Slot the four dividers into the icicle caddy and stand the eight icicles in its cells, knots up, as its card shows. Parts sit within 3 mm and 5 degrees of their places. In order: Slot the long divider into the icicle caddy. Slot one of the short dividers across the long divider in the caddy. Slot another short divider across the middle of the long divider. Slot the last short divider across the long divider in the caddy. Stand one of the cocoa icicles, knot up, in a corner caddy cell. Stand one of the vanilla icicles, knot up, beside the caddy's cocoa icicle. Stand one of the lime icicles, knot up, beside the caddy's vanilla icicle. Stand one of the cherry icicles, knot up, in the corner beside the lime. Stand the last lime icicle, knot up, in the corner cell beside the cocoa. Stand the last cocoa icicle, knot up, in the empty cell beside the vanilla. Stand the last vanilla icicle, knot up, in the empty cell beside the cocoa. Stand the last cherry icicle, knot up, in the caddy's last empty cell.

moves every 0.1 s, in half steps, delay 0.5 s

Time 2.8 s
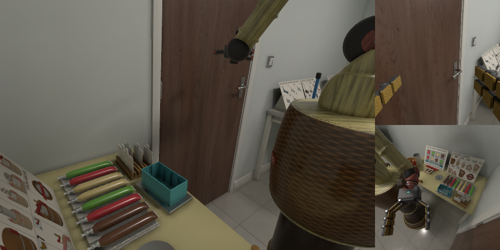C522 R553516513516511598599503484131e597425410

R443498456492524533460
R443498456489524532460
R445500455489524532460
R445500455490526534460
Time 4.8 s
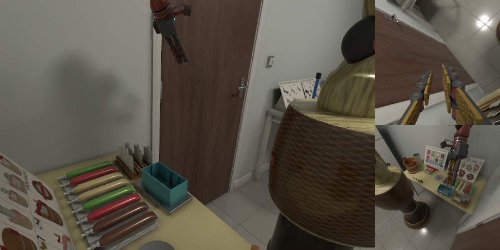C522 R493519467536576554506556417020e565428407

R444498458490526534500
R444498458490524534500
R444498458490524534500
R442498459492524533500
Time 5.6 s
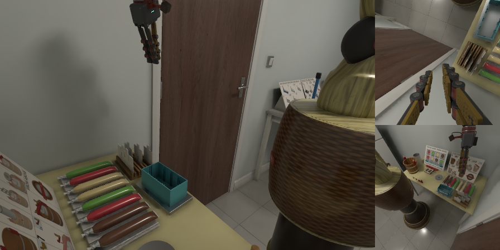C522 R469519448513593535456537418020e561429405

R449498464492522530500
R458496474493518526500
R472496483494512519500
R488496493496506511500
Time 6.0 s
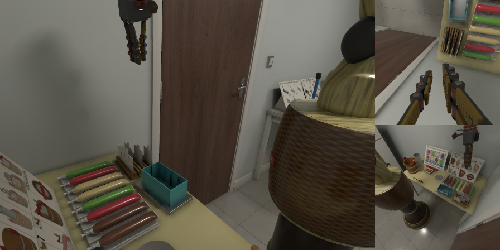C522 R457520439497596528435520426020e560429404

hold
R504496503
hold
hold
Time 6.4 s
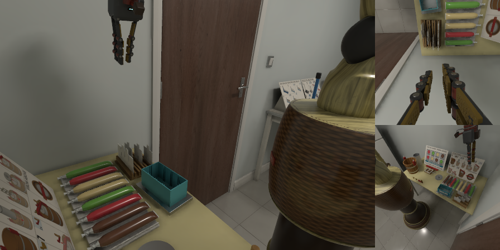C522 R446520432483595525424503436020e560430402

hold
hold
R506494504
hold
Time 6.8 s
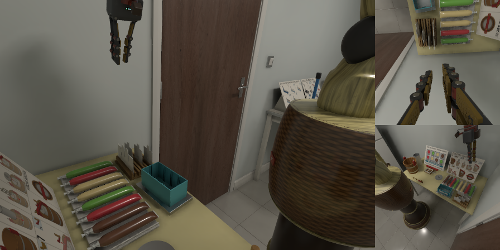C522 R445520431481595524422500437020e561430402

hold
hold
hold
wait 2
R504502503
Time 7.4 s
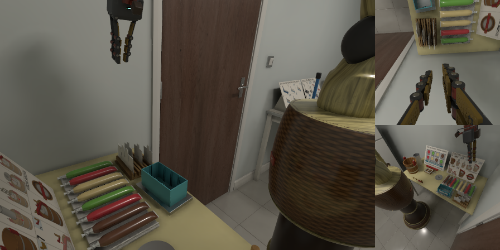C522 R445520431481595524422500437020e561430402

R504510503e494544501
R505520502e494554501
R505530502e494554501
R501532502e489544501
R503544501e489554501
R503550501e489558501
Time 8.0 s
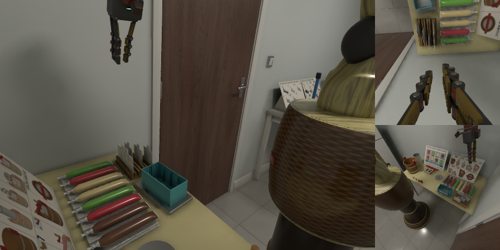C522 R445520431481595524422500437020e561430402

R504556503e489560501
R504554503e489558501
R504552503e489556501
R503544501e489552501
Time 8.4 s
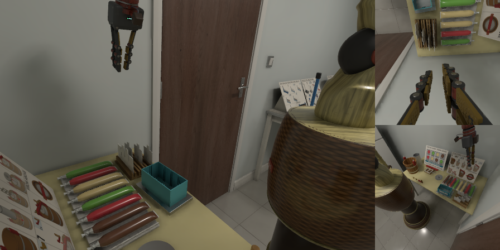C522 R446527431481595524422500437020e562439402

R503540501e489550501
R503540501e489550501
R504540503e489550501
R504542503e489550501
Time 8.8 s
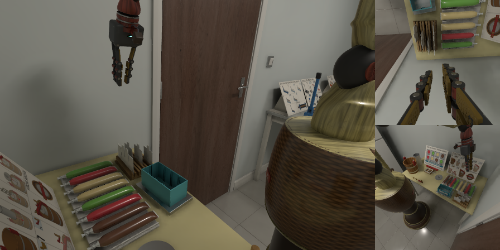C522 R446539431481595524422500437020e562450402

R504540503e489548501
R503536501e491546500
R503534501e491546500
R503536501e491546500
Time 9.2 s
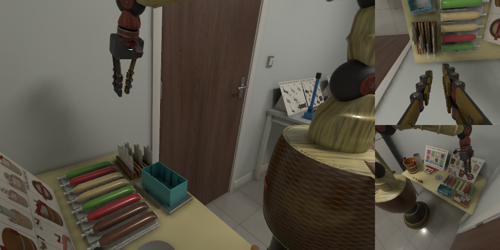C522 R445548431481595524422500437020e561459402

R505540502e489546501
R504536503e489544501
R503534501e489542501
R503532501e489540501
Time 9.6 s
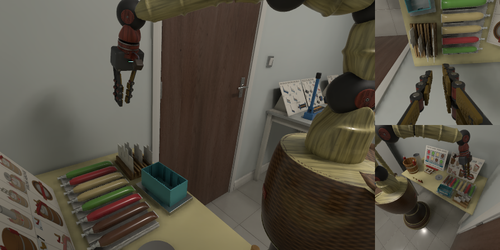C522 R445557431481595524422500437020e561468402

R503530501e491540500
R504528503e492540502
R504530503e492540502
R503530501e492540502
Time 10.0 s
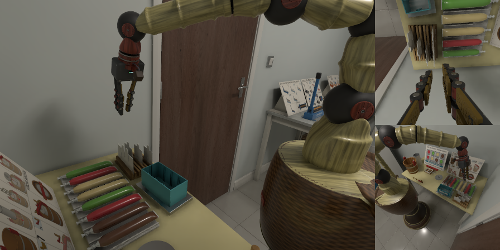C522 R446565431481595524422500437020e561476402

R503532501e489540501
R503530501e492540502
R503530501e492540502
R503532501e492540502
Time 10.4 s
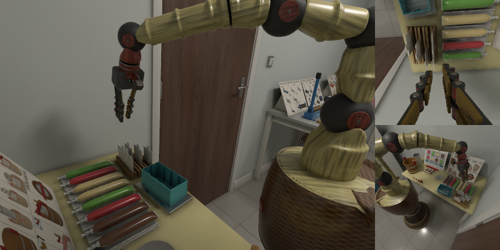C522 R446572431481595524422500437020e561483402

R503530501e489538501
R504528503e492536502
R504526503e492536502
R503528501e492536502
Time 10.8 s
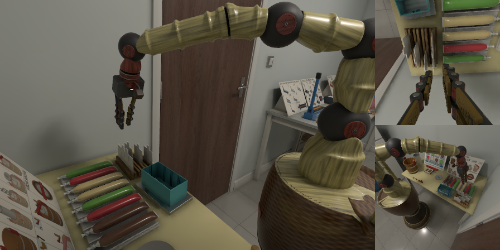C522 R446578431481595524422500437020e561490402

R503526501e492536502
R503526501e492536502
R503528501e492536502
R501526502e492534502
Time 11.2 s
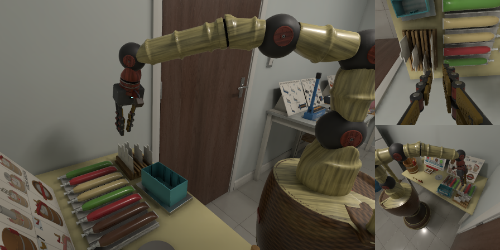C522 R446585431481595524422500437020e561497402

R501524502e492532502
R503520501e492530502
R503514501e494528501
R503506501e494524501
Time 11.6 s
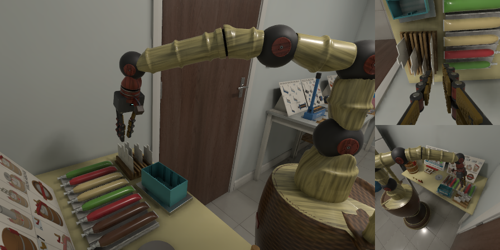C522 R446591431481595524422500437020e562503402

Re492512502
Re492506502
hold
Re492508502
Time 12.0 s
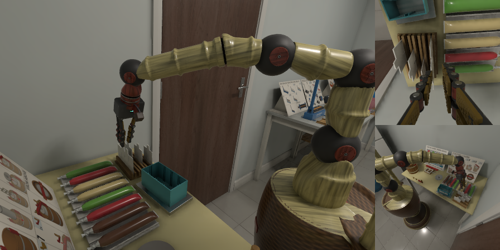C522 R446597431481595524422500437020e561509402

hold
R503504505
R506526517500502500500
R508550530
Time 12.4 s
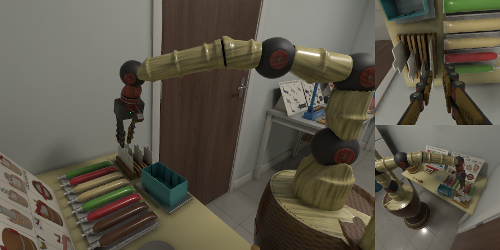C522 R445597431480595524422500437020e562511402

R504568536500502500500
R498568532500502500500
R496560524
R495542513
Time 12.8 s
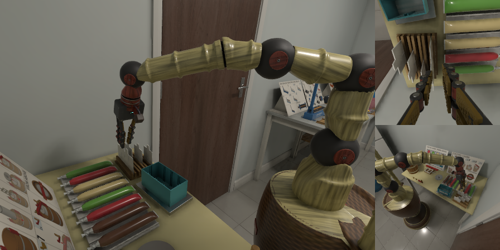C522 R446598432481595524422500437020e562511402

R501518506
hold
R503496501
R503498501500500500480
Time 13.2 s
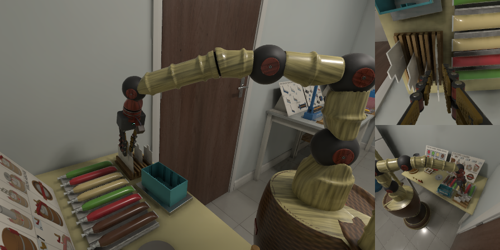C522 R446612438482595524421501438020e559516404

R501498502
hold
hold
hold
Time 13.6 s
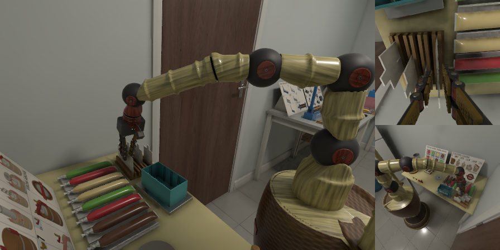C522 R445616439481595525421501438020e557518405

hold
hold
hold
hold
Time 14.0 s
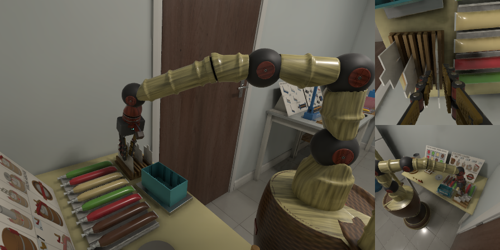C522 R445616439482595525421501438020e557518405

hold
hold
hold
hold
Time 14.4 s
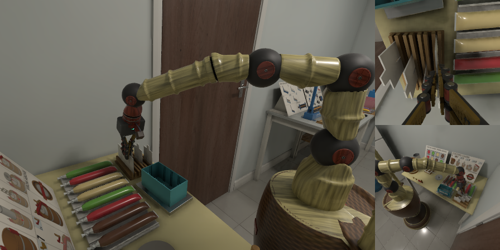C522 R445616439482595525421501438002e557518405

hold
R503470501
R503440501
R503404501
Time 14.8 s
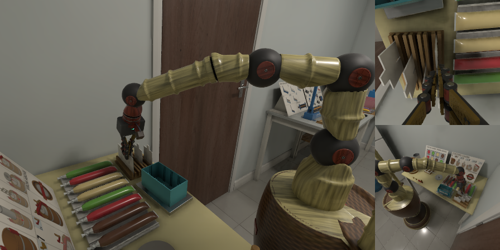C522 R445616439481595524422501438002e557518405

R504392500e506476499
R507384497
R517392489500500500500
R543420470503496501500
R571454450503494501500
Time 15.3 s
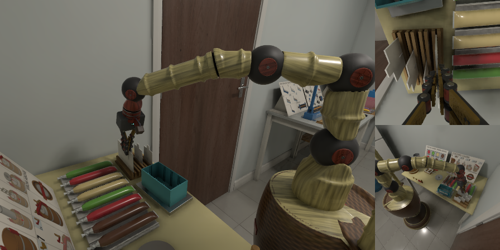C522 R445609439481595525421501438002e558516405

R590486434503492501500
R593494431501492502500
R591504431501492502500
R592504433503492501500
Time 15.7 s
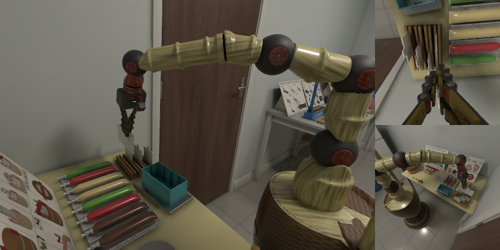C522 R447587438481595525422500438002e562509404

R592506433503492501500
R592506433501492502500
R585514437500494500500
R574524446500494500500
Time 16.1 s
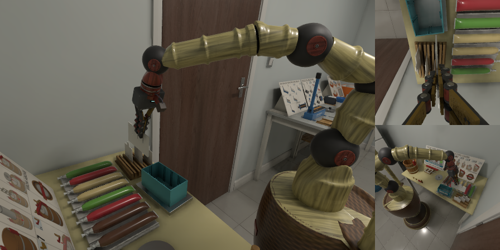C522 R464584425477594526425500434002e581501398

R548538466
R523540484499498498500
R507528497
hold
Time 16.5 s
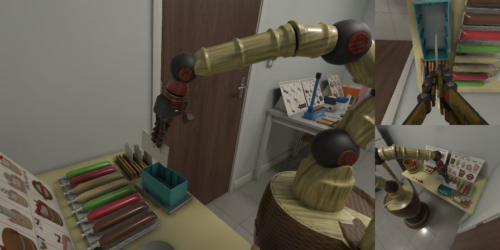C522 R482586411473593526429499429002e601498394

hold
hold
R503496501
hold
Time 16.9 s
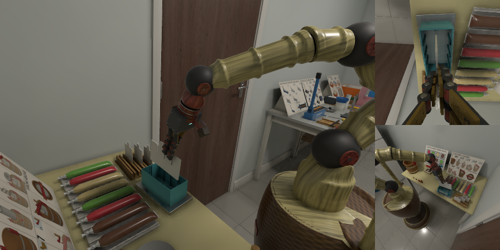C522 R491593405473593526431500428002e610499393

R500498500
R500496500
hold
hold
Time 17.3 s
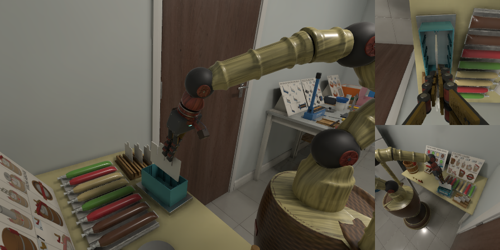C522 R491594405473593526431500428002e609499393

hold
R504498500498500501500
R506502499498498501500
R507504501
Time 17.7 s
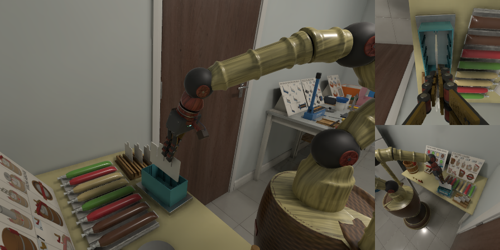C522 R490594404473593526431500428002e609499393

R505506502
R503506501
R502508499
R504506498
R506504499
